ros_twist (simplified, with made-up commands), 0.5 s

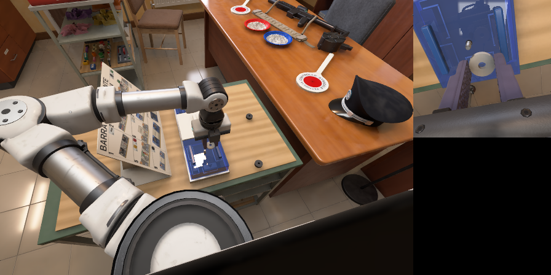R 550 -116 151, 0 0 -100, 0 -100 0, 29. Base. Camera 239 -18 669, 54 -15 -83, -26 -97 0

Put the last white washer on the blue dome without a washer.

twist: {linear: {x: -0.001, y: 0.027, z: 0.000}, angular: {x: 0.00, y: 0.00, z: 0.00}}
gripper: {position: 0.025}
cmd_vel: {linear: {x: 0.000, y: 0.000}, angular: {z: 0.000}}
